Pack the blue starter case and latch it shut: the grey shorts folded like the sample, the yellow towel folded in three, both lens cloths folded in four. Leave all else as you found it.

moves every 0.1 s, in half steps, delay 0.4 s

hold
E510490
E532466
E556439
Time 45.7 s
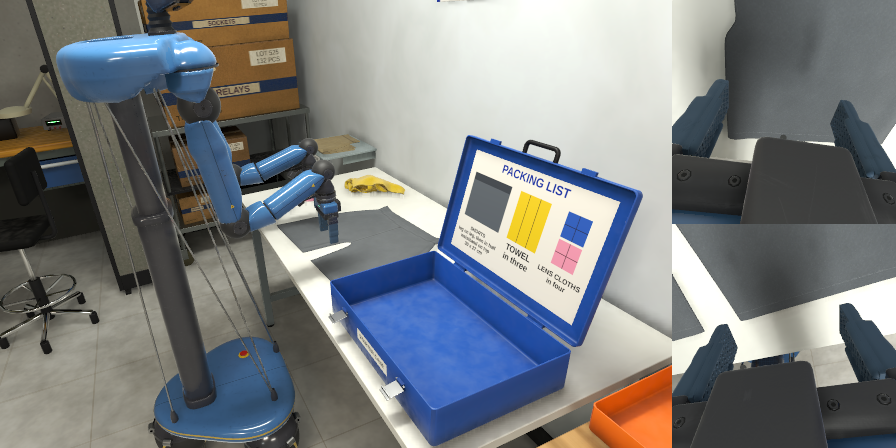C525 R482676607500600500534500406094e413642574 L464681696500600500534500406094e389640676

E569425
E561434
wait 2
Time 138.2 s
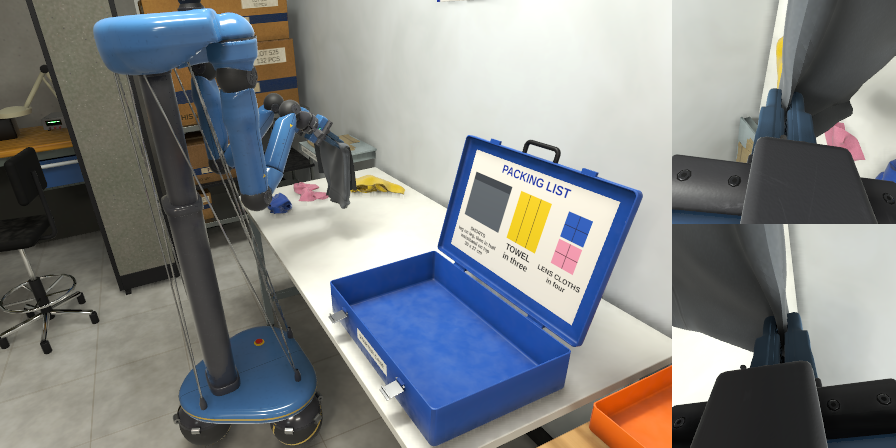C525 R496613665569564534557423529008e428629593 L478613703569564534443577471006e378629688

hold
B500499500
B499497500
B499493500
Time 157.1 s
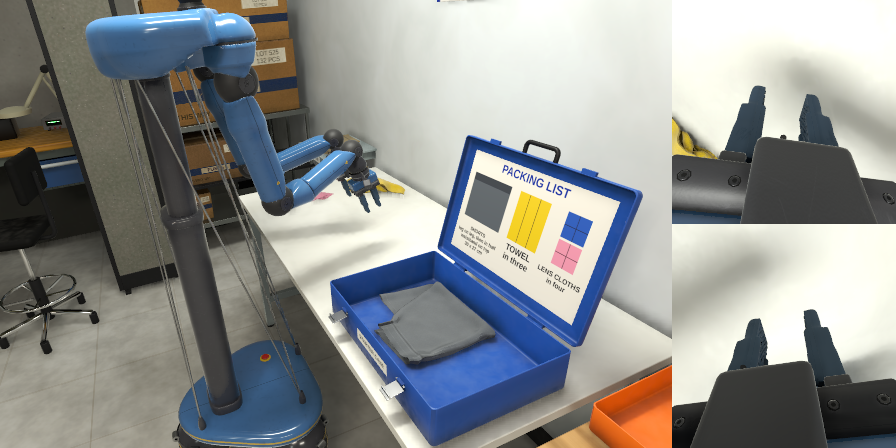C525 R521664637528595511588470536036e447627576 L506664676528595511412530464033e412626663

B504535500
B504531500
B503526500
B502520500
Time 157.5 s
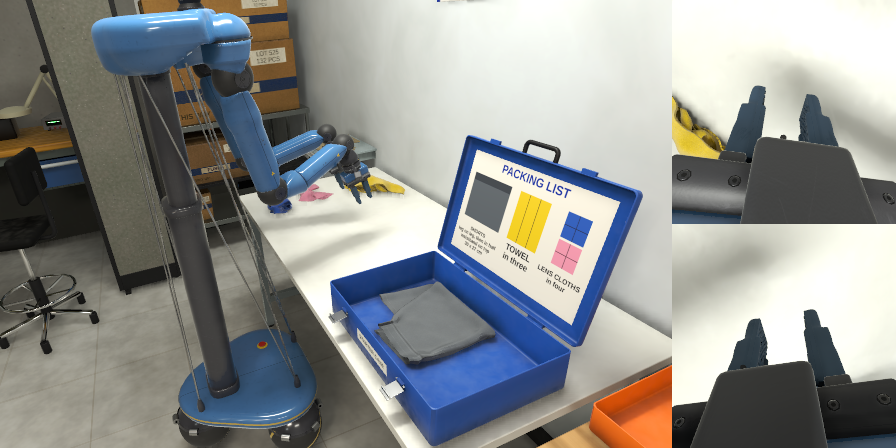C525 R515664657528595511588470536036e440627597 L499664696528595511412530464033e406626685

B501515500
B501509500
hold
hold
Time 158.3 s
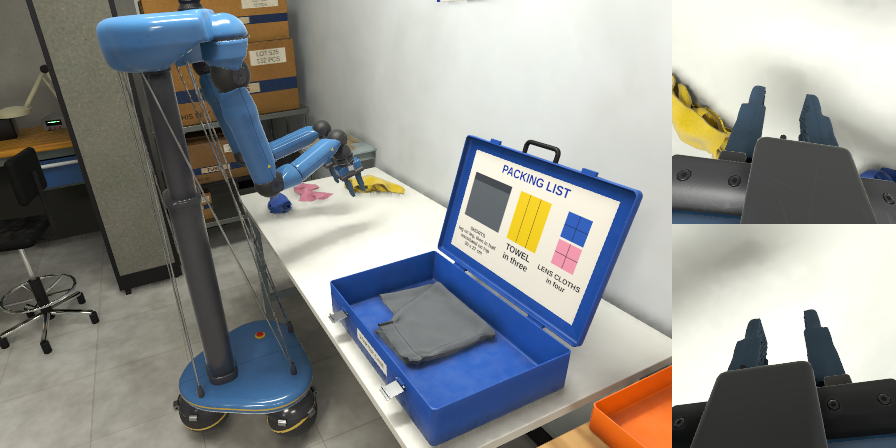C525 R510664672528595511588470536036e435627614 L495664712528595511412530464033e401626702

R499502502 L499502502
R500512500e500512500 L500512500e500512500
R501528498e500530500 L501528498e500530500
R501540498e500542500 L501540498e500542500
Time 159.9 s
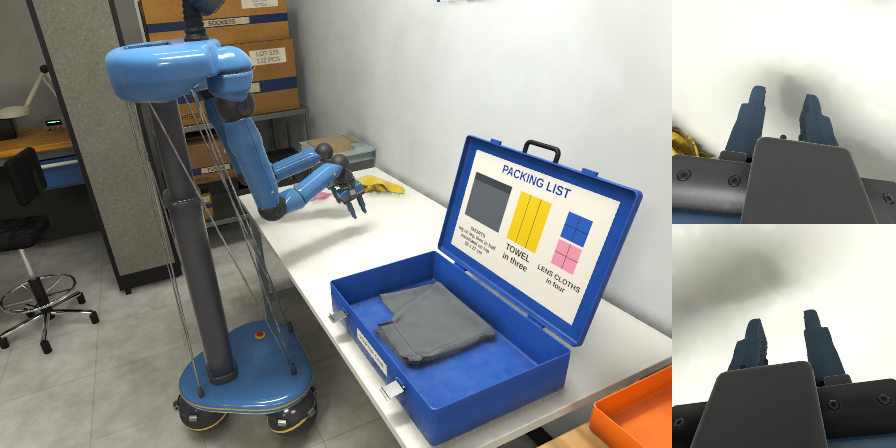C525 R510688672528595511588470536036e435648614 L495688712528595511412530464033e401648702

hold
hold
L501502507503498499500
L503502514504494495500
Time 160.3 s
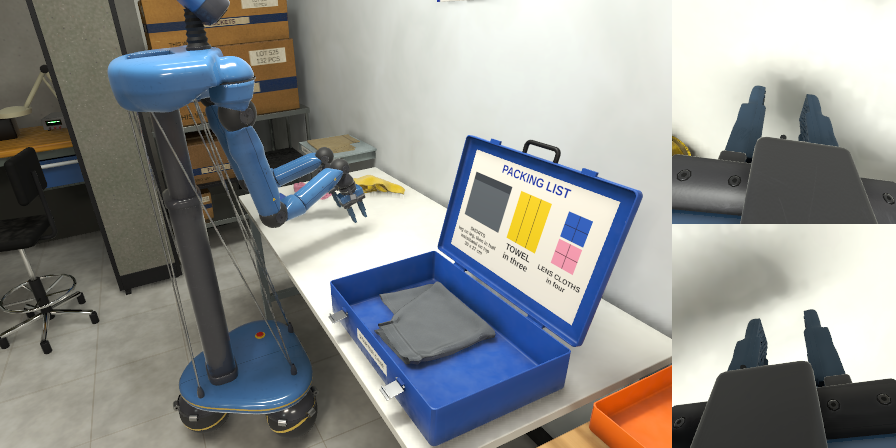C525 R511692672528595511588470536036e435654614 L495691712528595511412530464033e401654702

L507502525508490490500
L511502537512486487500
L514502546515482484500
L514502551518478481500
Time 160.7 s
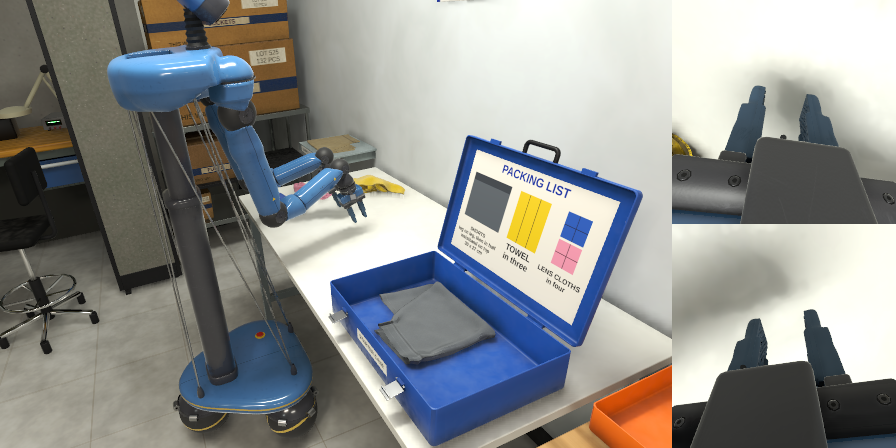C525 R511692672528595511588470536036e435654614 L495692713528595513412531464033e401654702

L515502554518478481500
L515502554518480481500
L515502554520478482500
L515500554521478480500
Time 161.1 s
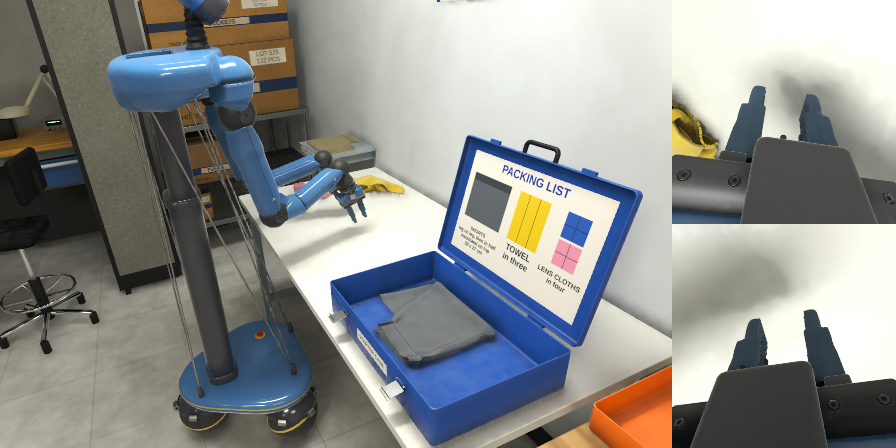C525 R510692672528595511588470536036e435654614 L498692723537589528423546456033e398654702

L513500553519478480500
L512502555518478481500
L512500555518478481500
L512500555518478481500
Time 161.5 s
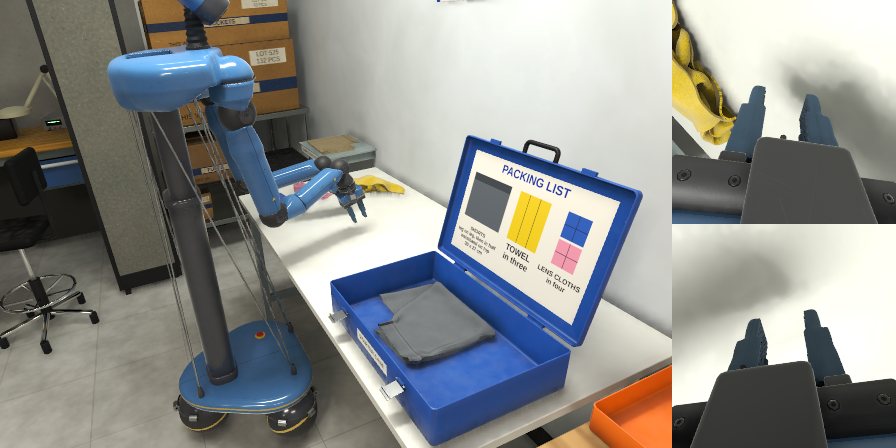C525 R511692672528595511588470536036e435654614 L502692735542578547438562452033e398655702

L513500553519478480500
L511500552521478480500
L511500552520478482500
L512498550518480481500
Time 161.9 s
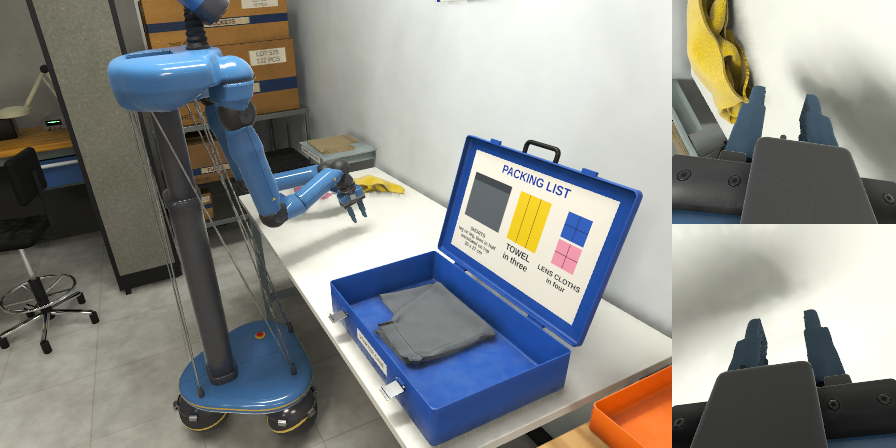C525 R510692672528595511588470536036e435654614 L504693747543564564456576453033e400654703

L509498547516482483500
L506498539514484486500
L505498526510488491500
L502500516507492494500
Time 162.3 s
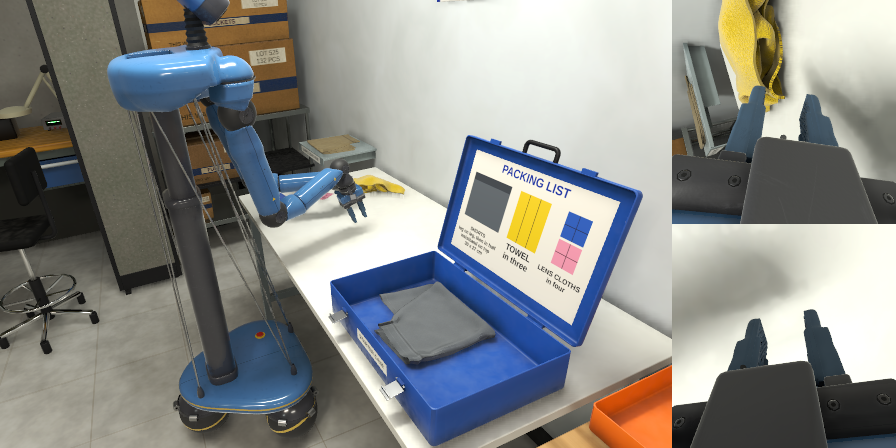C525 R511692672528595511588470536036e435654614 L507693759539547579475588460033e406652704

hold
hold
hold
L500500500
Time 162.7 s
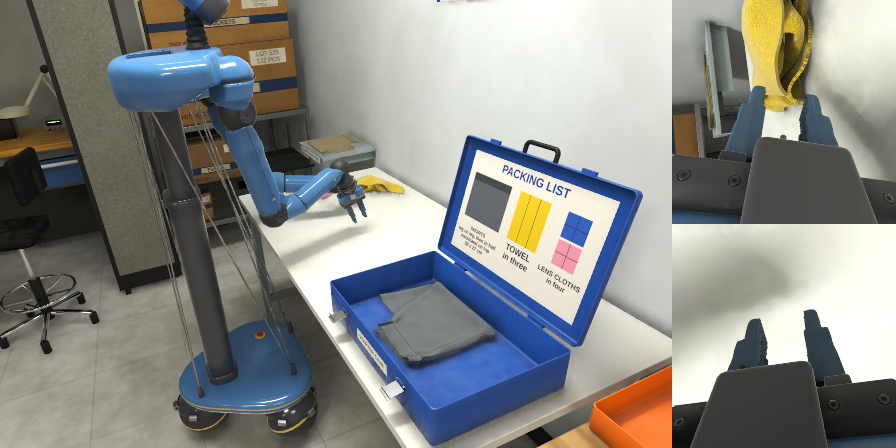C525 R511692672528595511588470536036e435654614 L508693765535538586485592465033e411651705

hold
L501500503
L501500507
L504502512
L505504519
L507504525498500499500
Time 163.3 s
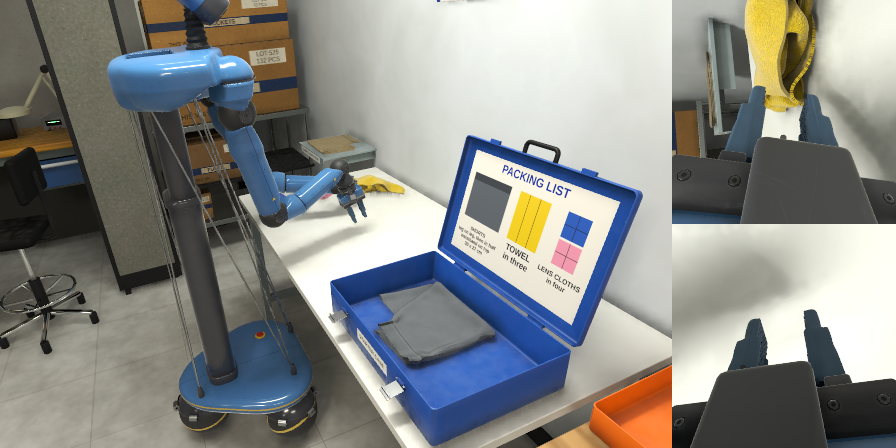C525 R511692672528595511588470536036e435654614 L508693766534537586486593466033e412650705

L507504525
L507504525
L509502525
L511502526
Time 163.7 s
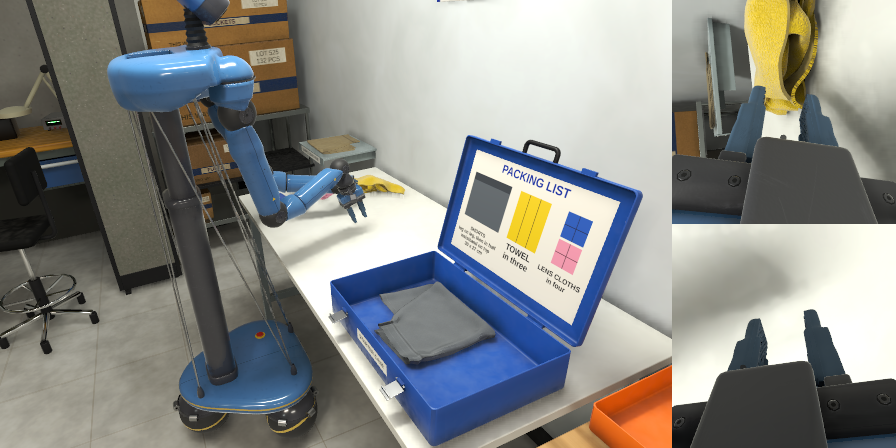C525 R511692672528595511588470536036e435654614 L509694769534537586486593465033e414650707

L511502526
L508500523
L508500518
L505500515
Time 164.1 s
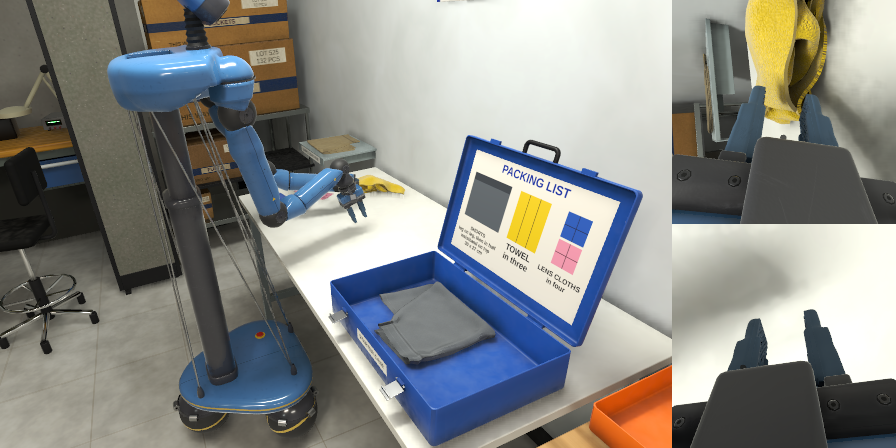C525 R511692672528595511588470536036e435654614 L511694775534538586486593465033e417648709

L503500508
L501500503
hold
L500500500500500500496
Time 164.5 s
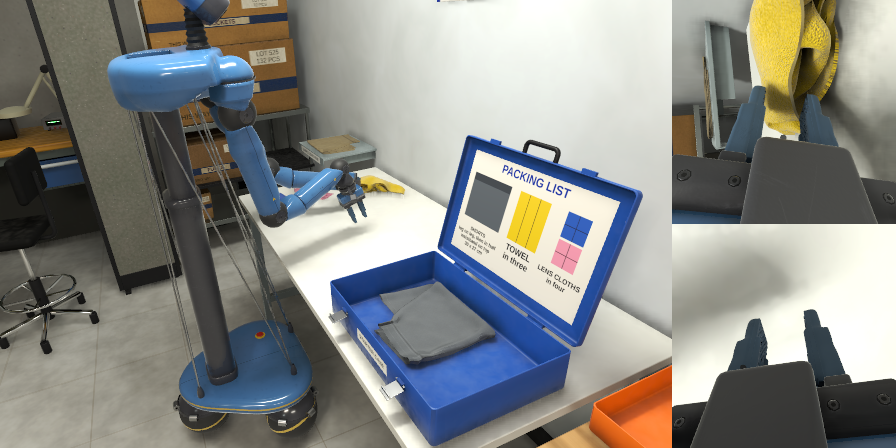C525 R511692672528595511588470536036e435654614 L513695779534538586486593465033e420647711

hold
L500500500500500500496
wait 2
L500498500500500500496
hold
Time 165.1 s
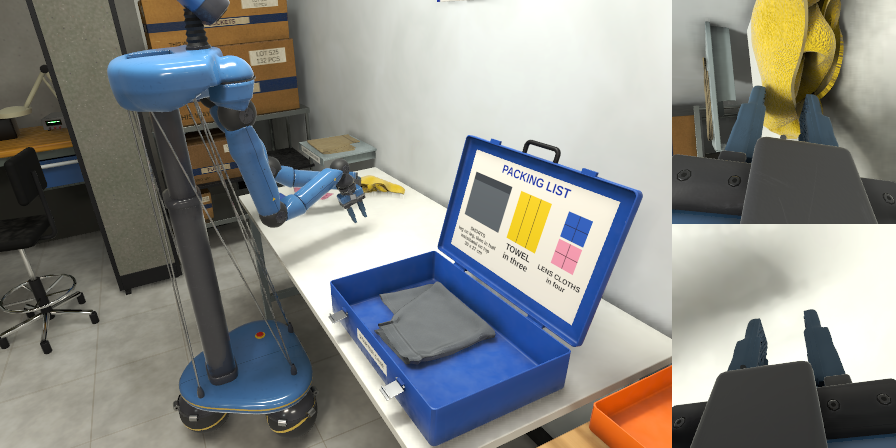C525 R511692672528595511588470536036e435654614 L514695781534538586486593465033e421646712

L498500499500500500496
hold
L500500500500500500496
hold
L500498500500500500496
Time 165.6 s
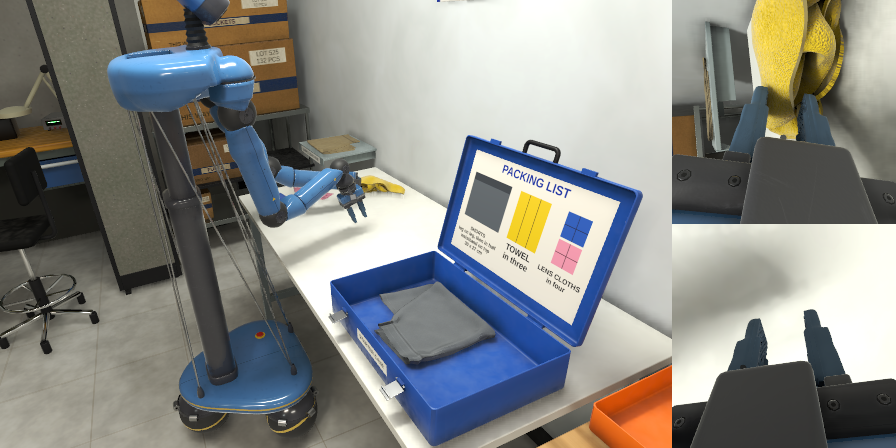C525 R511692672528595511588470536036e435654614 L514695781534538586486593465026e420646712

hold
L500500500500500500496
hold
L500500500500500500496
